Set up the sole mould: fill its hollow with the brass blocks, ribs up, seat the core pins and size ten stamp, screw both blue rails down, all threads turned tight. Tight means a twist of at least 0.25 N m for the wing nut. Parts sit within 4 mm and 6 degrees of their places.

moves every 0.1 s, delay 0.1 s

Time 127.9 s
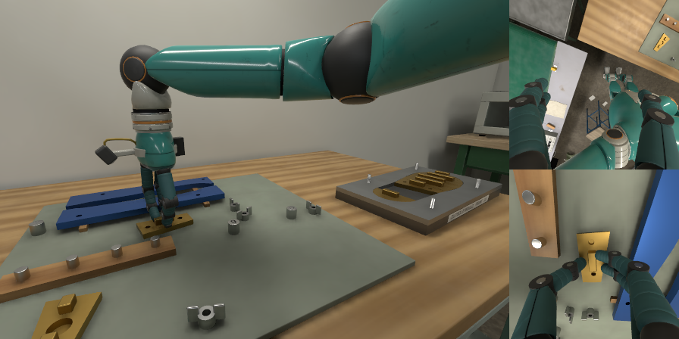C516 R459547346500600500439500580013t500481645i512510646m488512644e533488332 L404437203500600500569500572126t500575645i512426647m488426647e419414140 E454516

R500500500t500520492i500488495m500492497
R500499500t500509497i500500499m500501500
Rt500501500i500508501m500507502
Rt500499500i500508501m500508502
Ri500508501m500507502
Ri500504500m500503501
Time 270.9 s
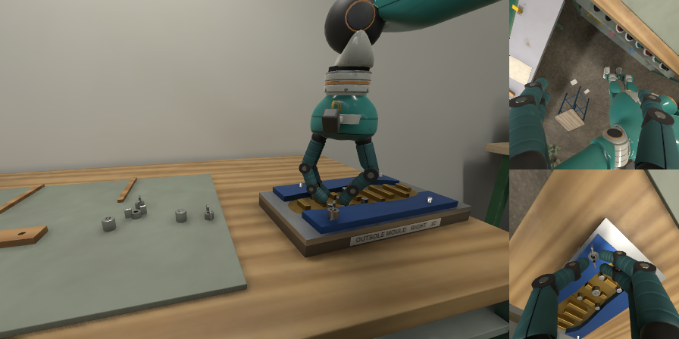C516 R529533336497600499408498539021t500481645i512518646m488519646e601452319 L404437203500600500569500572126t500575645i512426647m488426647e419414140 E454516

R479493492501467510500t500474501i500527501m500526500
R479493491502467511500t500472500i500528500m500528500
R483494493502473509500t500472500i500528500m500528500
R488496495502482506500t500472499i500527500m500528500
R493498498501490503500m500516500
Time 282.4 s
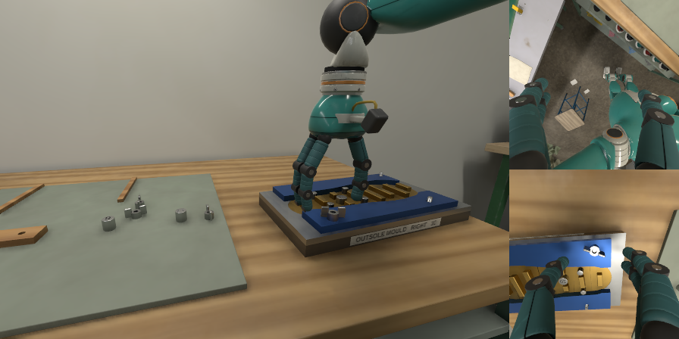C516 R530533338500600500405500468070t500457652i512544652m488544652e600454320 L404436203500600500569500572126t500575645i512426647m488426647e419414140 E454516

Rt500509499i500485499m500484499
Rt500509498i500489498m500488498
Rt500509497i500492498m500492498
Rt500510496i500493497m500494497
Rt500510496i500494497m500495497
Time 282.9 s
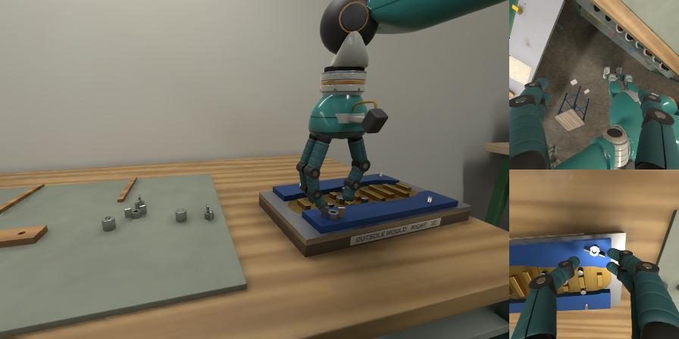C516 R530533338500600500405500468039t500471650i512526650m488526650e600454320 L404436203500600500569500572126t500575645i512426647m488426647e419414140 E454516

R500501500t500508497i500493497m500494497
R500504499500502499500t500505498
R500508499500503499500
R500510499500502500500
R500511499
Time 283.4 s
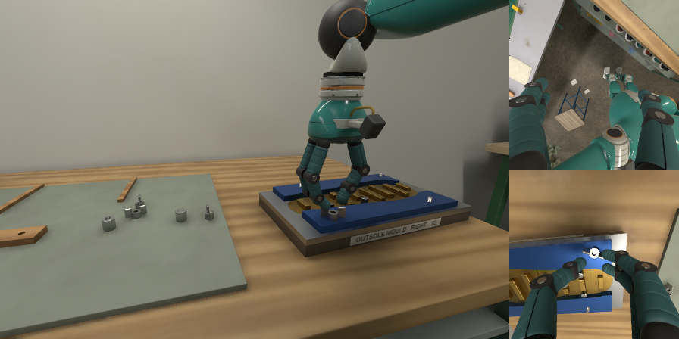C516 R530536338500600500404500471022t500480646i512519647m488519647e600455321 L404437203500600500569500572126t500575645i512426647m488426647e419414140 E454516

R500510499
R500508500
R500505501
hold
hold
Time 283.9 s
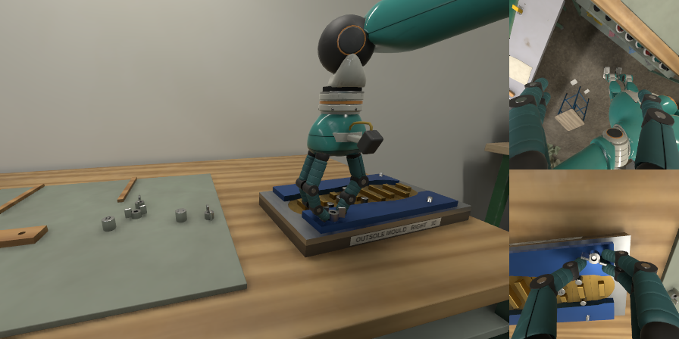C516 R530540338500600499404500471022t500480646i512519647m488519647e599457322 L404436203500600500569500572126t500575645i512426647m488426647e419414140 E454516

hold
R500500500500503500500t500502500i500499500m500499500
R500500500500508500500t500508497i500494498m500494498
R501500500500515500500t500504500i500496500m500496500
R501499500500523500500t500506498i500495499m500495499
R502499500500534500500t500513494i500489496m500490496
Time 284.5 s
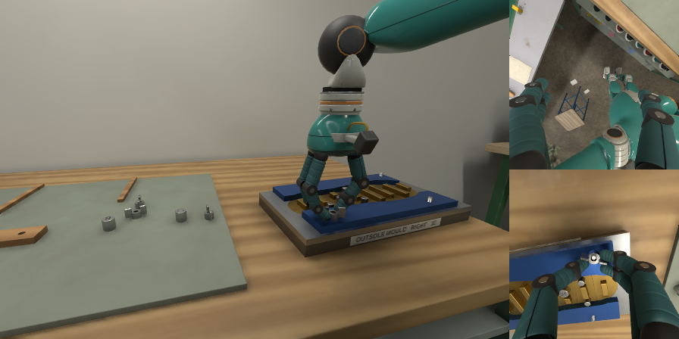C516 R530540338500600499402500482014t500484645i512516646m488515646e599457322 L404436203500600500569500572126t500575645i512426647m488426647e419414140 E454516

R502500500500543500500t500515493i500488495m500490496
R502500500500547501500t500510496i500491497m500495498
R502499500501547501500t500510497i500490497
R502499500501547500500t500510496m500499500
R501500500500547500500i500489496
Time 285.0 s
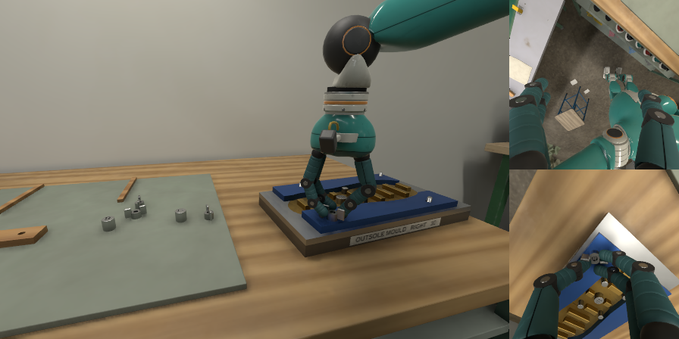C516 R532540337500600500421500562006t500487644i512515646m488506643e600455321 L404436203500600500569500572126t500575645i512426647m488426647e419414140 E454516

R501500500500544500500t500509497i500490497m500500501
R501500500500539500500t500507498i500492498m500502502
R501500501501535500500t500505499i500494498m500504502
R501500501501531500500t500503499i500495499m500504502
R501500501500525500500t500503499i500497499m500504501
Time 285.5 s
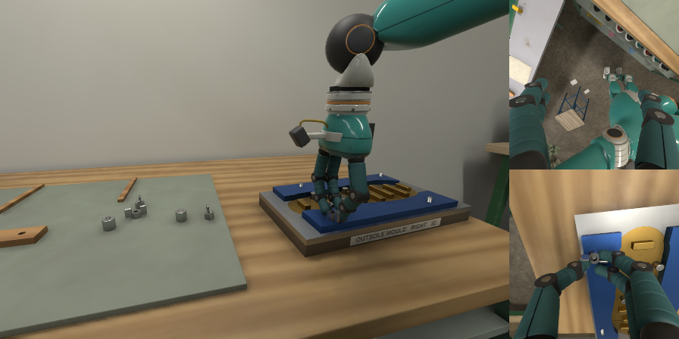C516 R532540336500600500481500598008t500486645i512514647m488508645e601455320 L404437203500600500569500572126t500575645i512426647m488426647e419414140 E454516

R501500501500519500500t500502499i500498499m500504501
R501500501500512500500t500501500
Rm500502501
Rt500501500i500499500m500502501
hold
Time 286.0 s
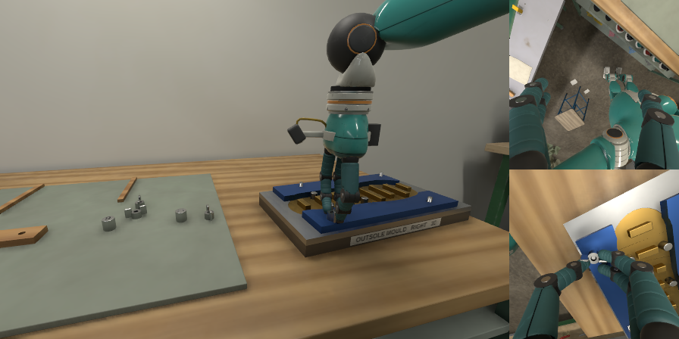C516 R532540336499600499503501600011t500485645i512514647m488513646e601454320 L404437203500600500569500572126t500575645i512426647m488426647e419414140 E454516

hold
R501500501501497500500t500500499i500500499m500501500
R500500501501492500500t500498500i500502500m500503500
R500499501500489500500t500496500i500504500m500504500
R500496501500489500500t500495500i500505500m500504500
R500486501500491500500t500495500i500505500m500503500
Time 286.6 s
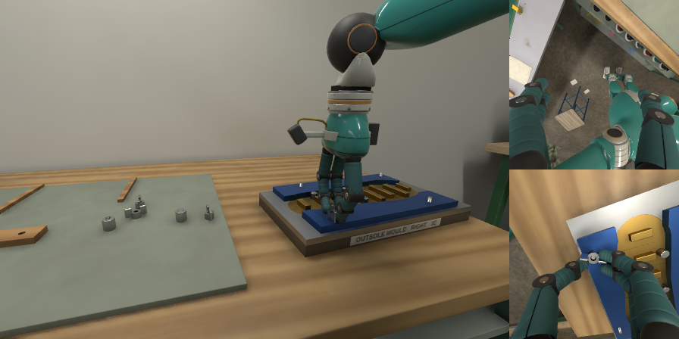C516 R532539337499600500487500599018t500482645i512516647m488517647e601454320 L404436203500600500569500572126t500575645i512426647m488426647e419414140 E454516

R499478501500492499500i500504500
R497478501500493500500t500499500
R494483502500492500500i500501500
R486491504500486500500t500501500i500499500
R476498507500478500500e486525517
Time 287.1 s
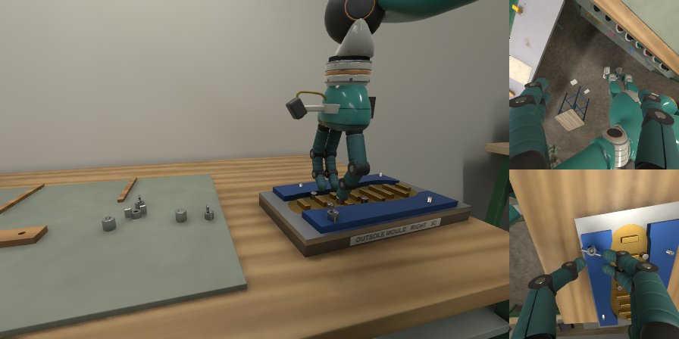C516 R530530337499600500473500596023t500479645i512520647m488519647e601451319 L404437203500600500569500572126t500575645i512426647m488426647e419414140 E454516

R465501511500467500500
R456500514500459499500
R451500516500454499500
R449500516500452500500
R448501516500451500500
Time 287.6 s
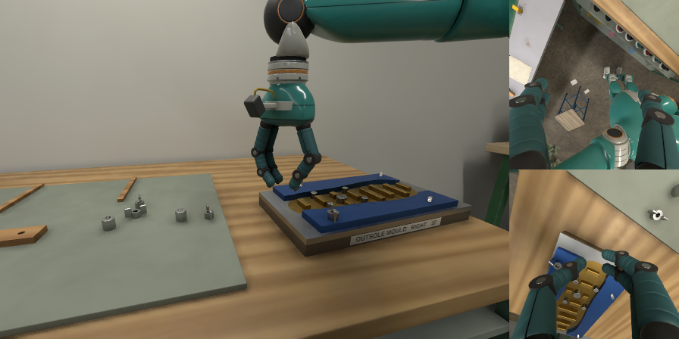C516 R509530344500600499418500557022t500480645i512519647m488519647e586470331 L404436203500600500569500572126t500575645i512426647m488426647e419414140 E454516

R450501516501451500500e447516512
R454501515501455500500
R459502513501461500500
R467514510500468500500
R476523508500475500500
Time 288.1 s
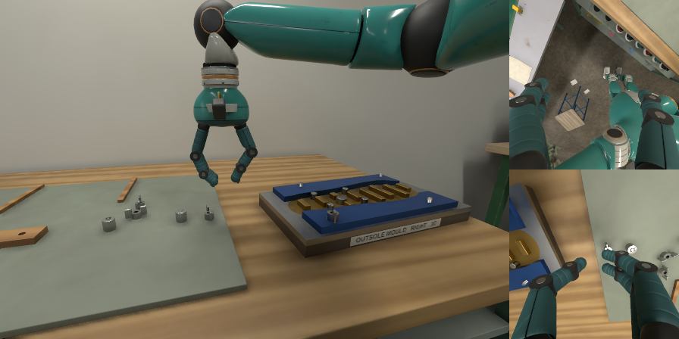C516 R483532352501600499403500475022t500480645i512519647m488519647e555481336 L404437203500600500569500572126t500575645i512426647m488426647e419414140 E454516

R487524505501486500500
R495518502501495501500
R499510500
hold
hold
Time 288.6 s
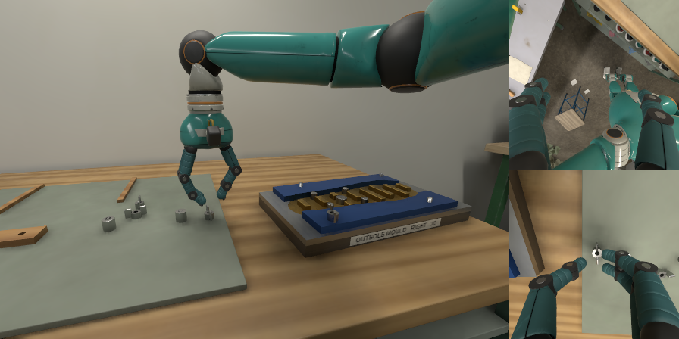C516 R479540353500600499407500462022t500480645i512519647m488519647e551484336 L404437203500600500569500572126t500575645i512426647m488426647e419414140 E454516

hold
hold
R499505500500502500500
R498511499500504500500
R498515499500504500500
R499516500
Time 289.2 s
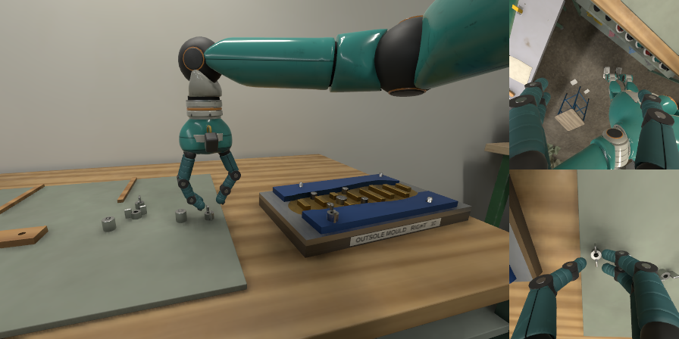C516 R479543353500600499406500466022t500480645i512519647m488519647e551486335 L404437203500600500569500572126t500575645i512426647m488426647e419414140 E454516

R500514500
R500511500
R500506500
hold
hold
R500501500
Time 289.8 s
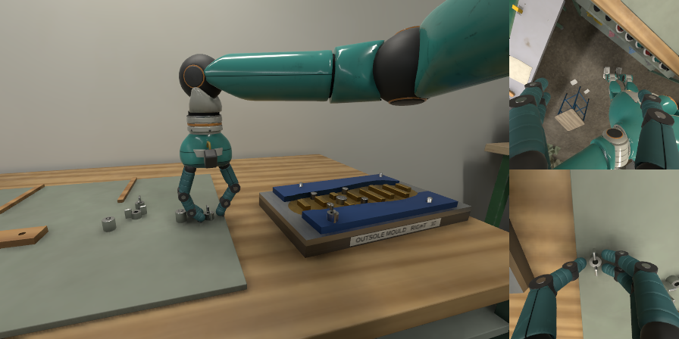C516 R478548353500600499406500467022t500480645i512518646m488519646e551489335 L404437203500600500569500572126t500575645i512426647m488426647e419414140 E454516

R500500500i500501500
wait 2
Rt500504500i500496500m500496500
hold
Rt500504500i500495500m500495500
Rt500501500i500499500m500499500
Rt500507497i500495498m500495498
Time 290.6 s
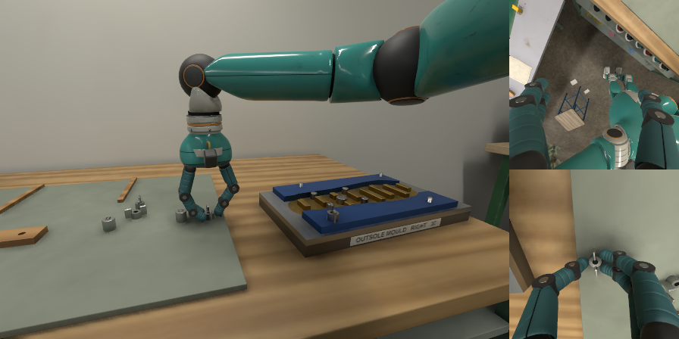C516 R478548353500600499406500467015t500484645i512515646m488515646e551489335 L404437203500600500569500572126t500575645i512426647m488426647e419414140 E454516

Rt500516493i500488495m500488495
Rt500523488i500482492m500482492
Rt500521490i500481492
R500496500t500516492i500482492m500488495
R500490500t500510496i500487495m500493498
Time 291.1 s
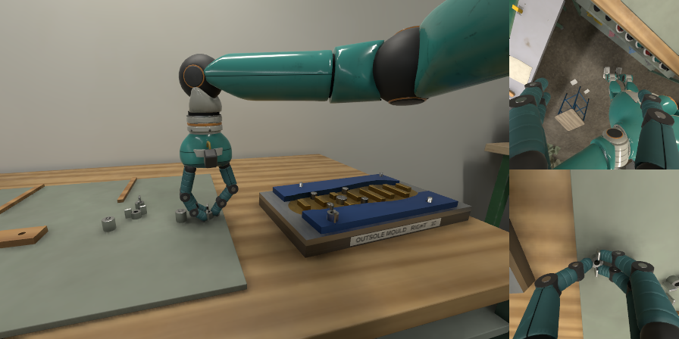C516 R478548353500600499406500467005t500490643i512514646m488510644e551489335 L404437203500600500569500572126t500575645i512426647m488426647e419414140 E454516

R500480500t500509496m500494498
R500469500t500509496i500488495
R504464500t500509496i500488496m500494498
R511468500i500489496m500495498
R521477501t500508497
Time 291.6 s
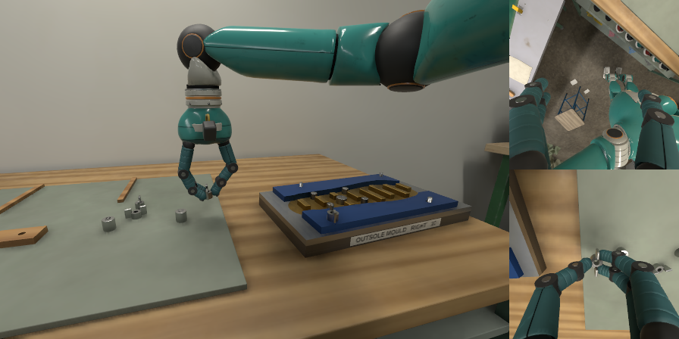C516 R480535353500600500406500467006t500489644i512514646m488510645e553482336 L404437203500600500569500572126t500575645i512426647m488426647e419414140 E454516

R531489501m500496498e530487501
R542496502t500507497i500490496m500496499
R553499502m500497499
R560499502t500507497
R563500502i500491497
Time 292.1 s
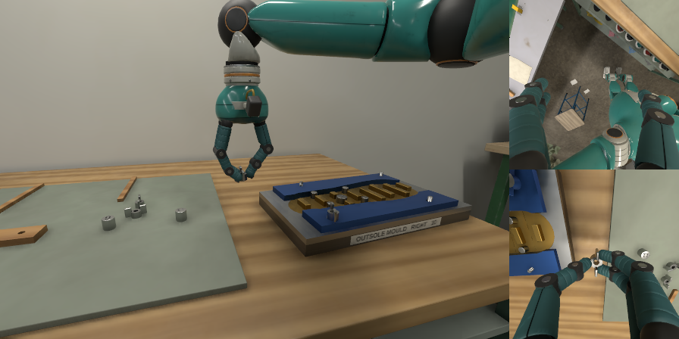C516 R498529354500600500406500467007t500488644i512513646m488510645e570476335 L404436203501600500569500572126t500575645i512426647m488426647e419414140 E454516

R563500502t500506498m500497499
R563500503
R563500503m500498499
R563499502i500492497
R563499502
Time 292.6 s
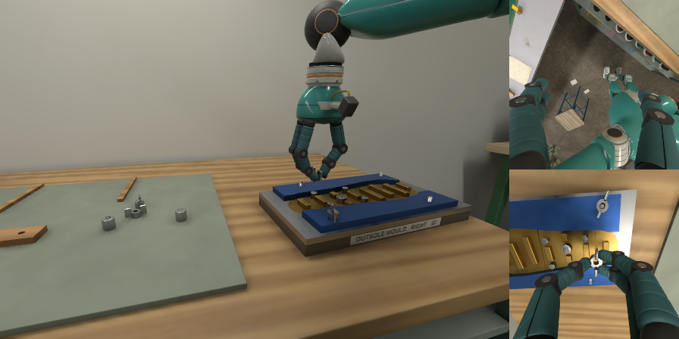C516 R532530356500600500406500467007t500487645i512513646m488510645e598458323 L404436203501600500569500572126t500575645i512426647m488426647e418414140 E454516

R563499503t500506498m500499500
R563499503t500505498i500493497e507458470
R562499503e506469474
R556499502
R545500501500500499500
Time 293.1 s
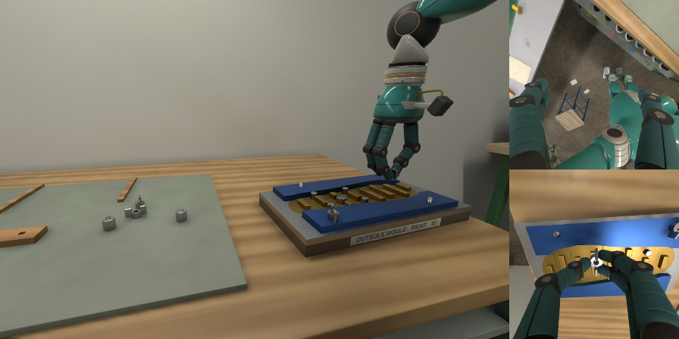C516 R565530357500600499406500467008t500487645i512513646m488511645e605433306 L404437203500600500569500572126t500575645i512426647m488426647e419414140 E454516

R531501501
R518503501
R509503500
R503502500
hold
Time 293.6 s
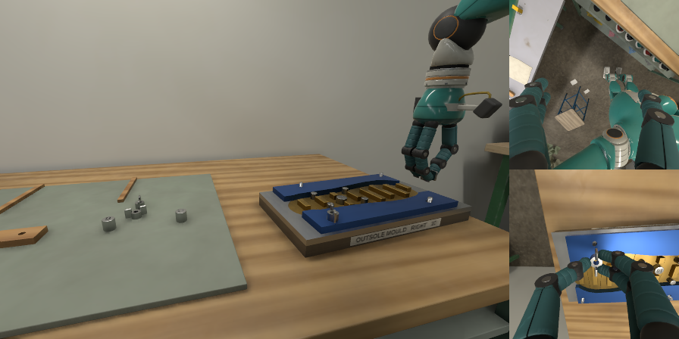C516 R580531358500600499406500467008t500487645i512513646m488511645e606429302 L404437203500600500569500572126t500575645i512426647m488426647e419414140 E454516

hold
hold
hold
R501506496
R502512493
R503514491
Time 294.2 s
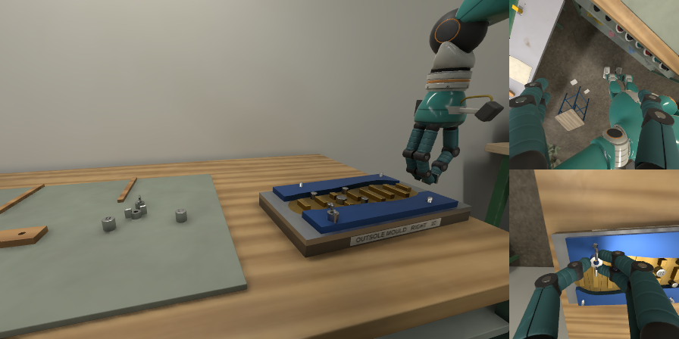C516 R580533356500600499406500467008t500487645i512513646m488511645e606430302 L404437203500600500569500572126t500575645i512426647m488426647e419414140 E454516

R503513492
R502510496
R500506500
R499504502
R499503502
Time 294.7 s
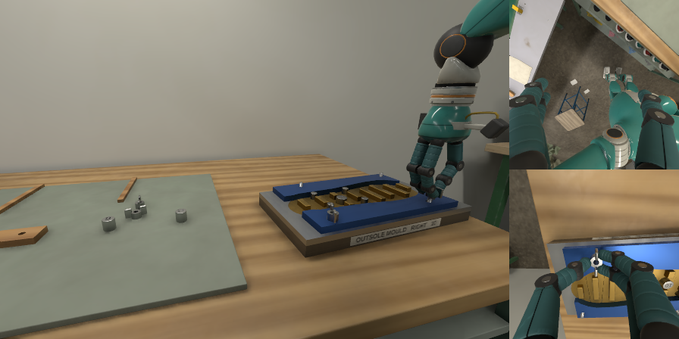C516 R581538354500600499406500467008t500487645i512513646m488511645e606431303 L404437203500600500569500572126t500575645i512426647m488426647e419414140 E454516

R500504501
R501504500
R501503499
hold
Rt500507497i500492497m500498499
hold
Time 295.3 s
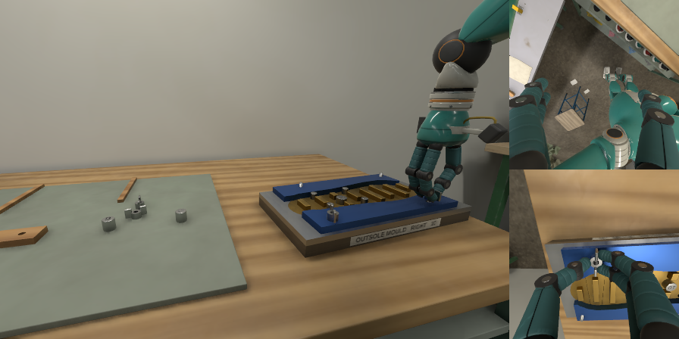C516 R581540354500600499406500467008t500487645i512513646m488511645e606432304 L404437203500600500569500572126t500575645i512426647m488426647e419414140 E454516

hold
R500501500500511500500
R500501500500523500500
R500501499500534500500t500508497m500497499
R499501499501542501500t500510496i500490497m500495499
R499501500501548501500t500511495i500489496m500493498
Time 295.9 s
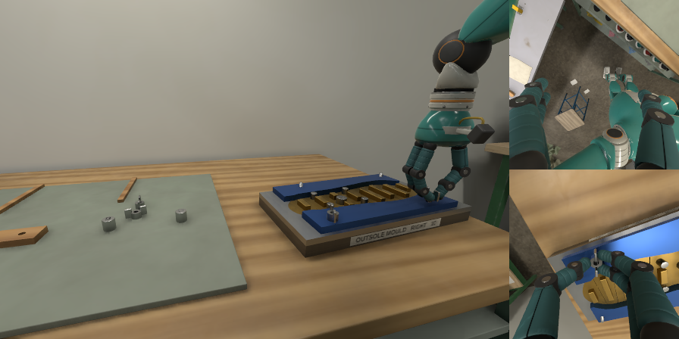C516 R581540354500600499400500504008t500487645i512513646m488511645e605431304 L404437203500600500569500572126t500575645i512426647m488426647e419414140 E454516

R499501500500551501500t500513495i500489496m500493498
R499501500500552500500
R498501500500552500500t500512495i500490496m500495498
R498501500501551501500t500510496i500491497m500496499
R498501501501550501500i500492497m500497499
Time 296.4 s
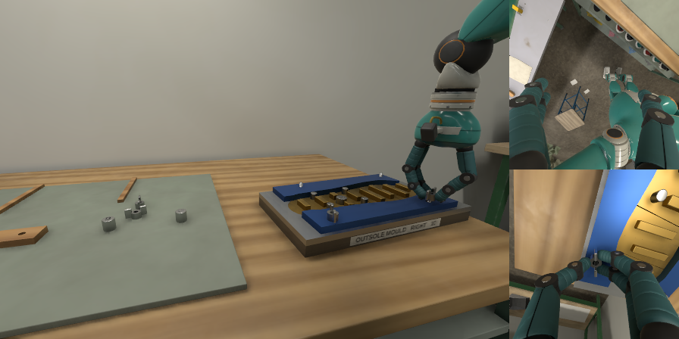C516 R581540354500600499445501583007t500487645i512512646m488510645e603429305 L404437203500600500569500572126t500575645i512426647m488426647e419414140 E454516

R498500501500544501500t500509496
R498500501500534500500i500493497m500497499
R498499502501519500500t500508497i500493498m500497499
R499497502i500494498
R499495502
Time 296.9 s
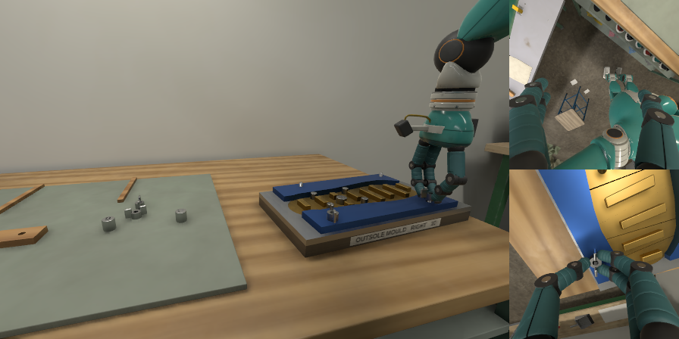C516 R581540353500600500502500600008t500486645i512512646m488511646e600427305 L404437203500600500569500572126t500575645i512426647m488426647e419414140 E454516

R499494502m500497499
Rt500508497m500498499
Rt500507497i500495498
Rm500499499
R499496501t500506497i500496498
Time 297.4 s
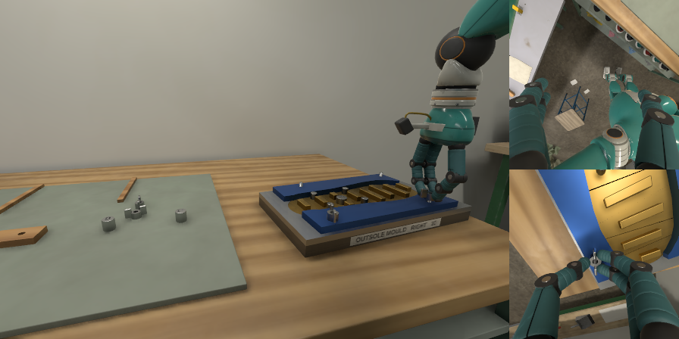C516 R581539353500600500501500600009t500486645i512512646m488511646e600427304 L404436203500600500569500572126t500575645i512426647m488426647e419414140 E454516

Rm500499500
Ri500498500
Rt500503499m500498499
Rt500501500i500499500m500499499
Rt500500501i500500501m500499500
R500500501t500487506i500514505m500514505
R500498500t500457508i500542506m500537506
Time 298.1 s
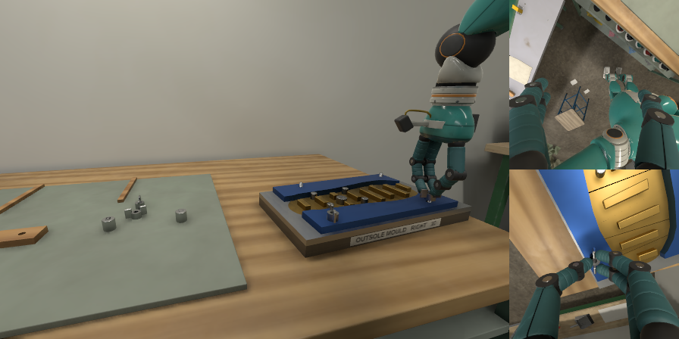C516 R581538354500600500501500600004t500490644i512510646m488510645e600426304 L404437203500600500569500572126t500575645i512426647m488426647e419414140 E454516

R500494500t500443503i500549502m500556501
R499490500500499500500t500451496i500546497m500543498e496493496
R496489503501493501500i500530494m500531494
R492491506503486502500t500488495
R487492510506477504500t500496498
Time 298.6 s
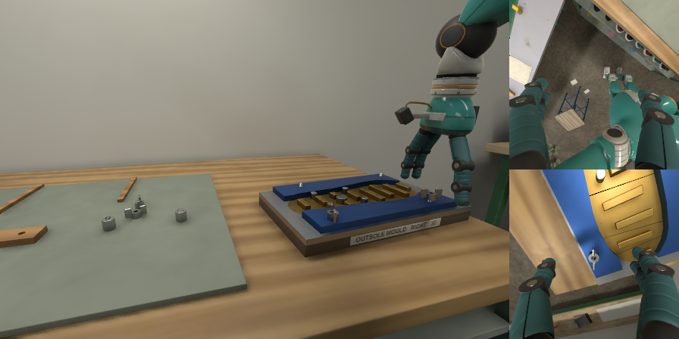C516 R580534354499600501497499600121t500429648i512568649m488567649e599424303 L404437203500600500569500572126t500575645i512426647m488426647e419414140 E454516

R483493513508470504500t500498499i500502499
R482494514510467503500m500501500
R483494513510469502500
R487495510507477502500
R492497506505486501500
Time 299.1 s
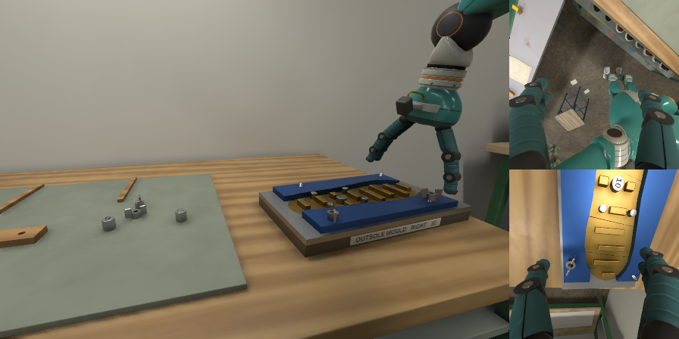C516 R571530362488598514445482581126t500424645i512574647m488575646e604426301 L404436203500600500569500572126t500575645i512426647m488426647e419414140 E454516

R496499503503494500500
R499500500501498500500
R500500500
hold
hold
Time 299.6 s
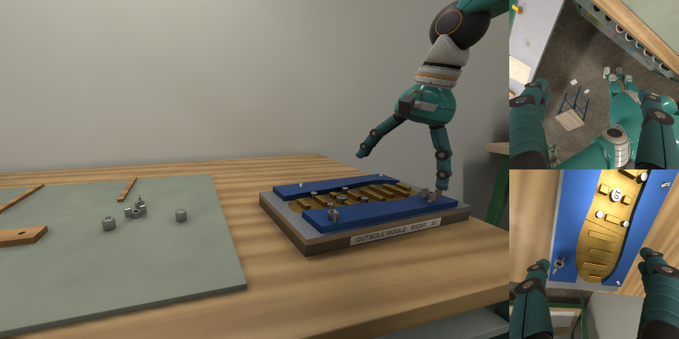C516 R569529363486598516438479575126t500424645i512574647m488574646e604426301 L404436203500600500569500572126t500575645i512426647m488426647e419414140 E454516

hold
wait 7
R500506500
R500512500
R500515500
R498514501
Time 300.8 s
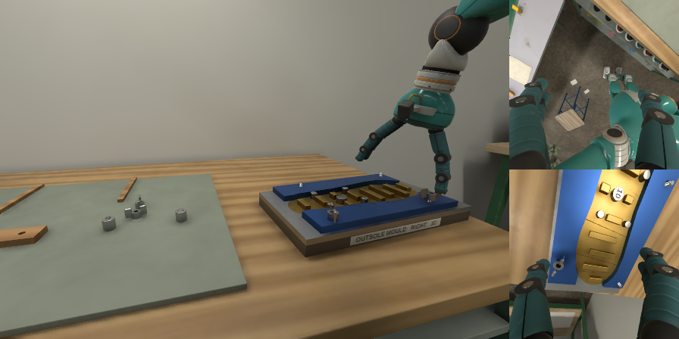C516 R569532363486598516438479575126t500424645i512574647m488574646e604427302 L404436203500600500569500572126t500575645i512426647m488426647e419414140 E454516

R493510503
R488505505
R489502509
R492501513
R498500515
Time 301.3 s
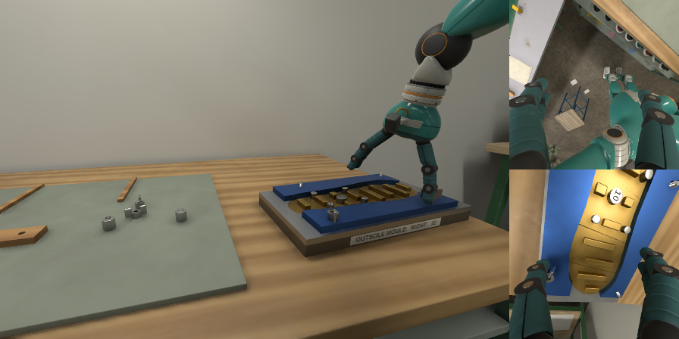C516 R565536366486598516438479575126t500424645i512574647m488574646e604433307 L404436203500600500569500572126t500575645i512426647m488426647e419414140 E454516

R503499516t500502501
R509500514t500503501
R515500512t500504502
R518500506
R518500500
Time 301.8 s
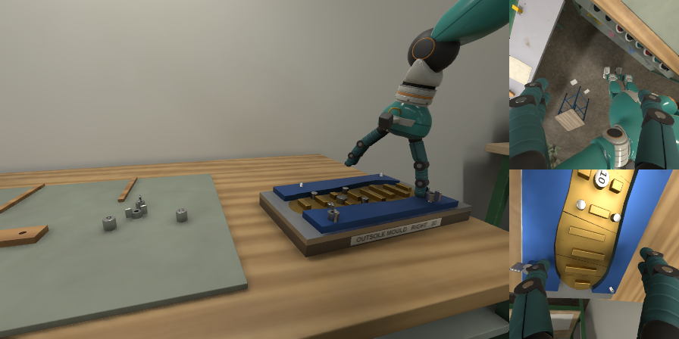C516 R567536372486598516439479576126t500426646i512574647m488574646e604436309 L404437203501600500569500572126t500575645i512426647m488426647e419414140 E454516

R516500493t500498499
R512500488t500497498
R506500485t500495498
R500500483t500493497
R493500483t500492497
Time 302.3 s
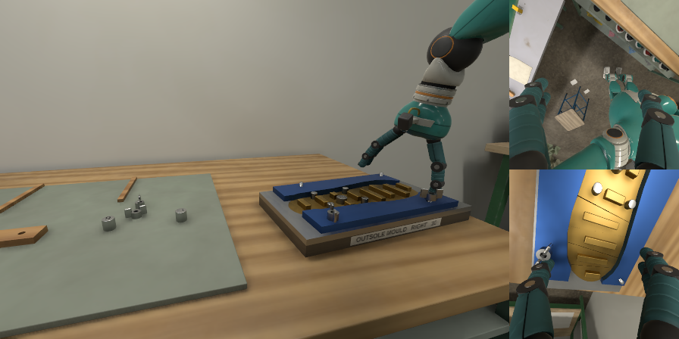C516 R574536368486598517438478575126t500429647i512574647m488574646e604431304 L404436203500600500569500572126t500575645i512426647m488426647e419414140 E454516

R488500485t500494497
R484500490
R482500497
R484500503t500501500
R487500508t500503501
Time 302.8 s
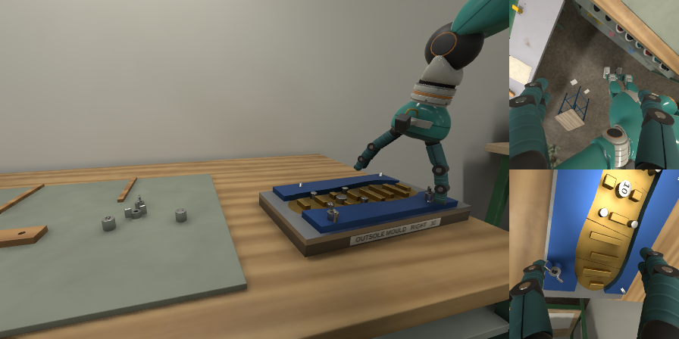C516 R568536363486598516437479575126t500420643i512574647m488574646e603430305 L404436203500600500569500572126t500575645i512426647m488426647e419414140 E454516

R492500513t500504502
R497500516t500505503
R503500516t500506503
R509500516t500507504
R515500512t500506503
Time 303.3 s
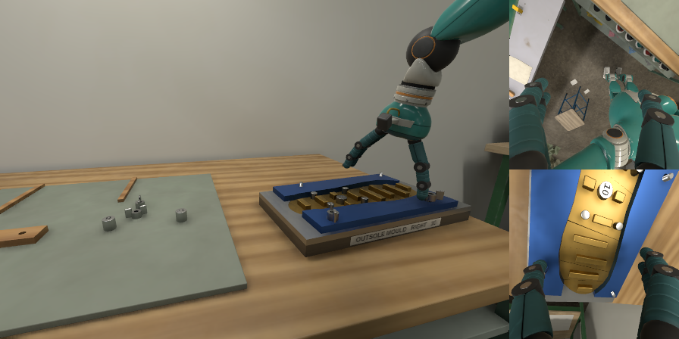C516 R565536369486598515439479576126t500422644i512574647m488574646e604435308 L404437203500600500569500572126t500575645i512426647m488426647e419414140 E454516

R519500506
R518500499
R516500494t500499499
R511500488t500497498
R506500485t500495498
